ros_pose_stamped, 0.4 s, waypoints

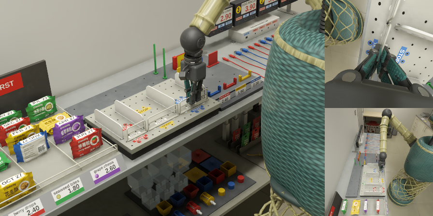R 527 20 42, 0 0 -100, 100 -4 0, 3. Camera -571 1155 975, 64 -57 -52, -68 -73 -4
pose: {position: {x: 0.5275, y: 0.0201, z: 0.0417}, orientation: {x: -0.721, y: -0.693, z: 0.002, w: 0.001}}
gripper: {position: 0.0028}

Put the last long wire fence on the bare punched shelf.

pose: {position: {x: 0.5276, y: 0.0198, z: 0.0391}, orientation: {x: -0.721, y: -0.693, z: 0.001, w: 0.002}}
gripper: {position: 0.0000}
